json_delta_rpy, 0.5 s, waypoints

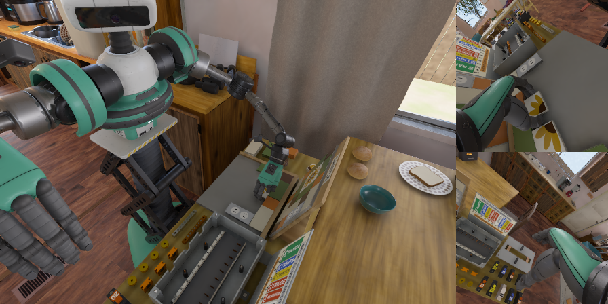R 408 -435 1291, 0 -1 -100, 100 0 0, 96, tips 15 -12 123, 21 106 124, 4 106 125, -13 107 122, -28 104 102. L 488 133 827, -1 1 -100, 1 100 1, 51, tips 15 -13 124, 23 -79 125, 6 -79 125, -10 -43 56, -22 -42 51. Base. Camera 680 -458 1556, -39 64 -66, 85 53 2

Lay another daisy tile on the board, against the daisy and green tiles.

{"right": {"position": {"x": 0.2, "y": -0.1, "z": -0.1}}, "left": {"position": {"x": 0.7, "y": 5.4, "z": 6.9}, "rotation": {"roll": 9.2, "pitch": -0.5, "yaw": 0.4}, "grip": 0.56, "thumb": {"thumb_x": 0.0, "thumb_y": 0.3, "thumb_z": 0.0}, "index": {"index_x": 0.0, "index_y": -0.9, "index_z": 0.0}, "middle": {"middle_x": 0.0, "middle_y": -2.0, "middle_z": 0.0}, "ring": {"ring_x": 0.0, "ring_y": 1.6, "ring_z": 4.1}, "little": {"little_x": 0.5, "little_y": 1.6, "little_z": 3.1}}}
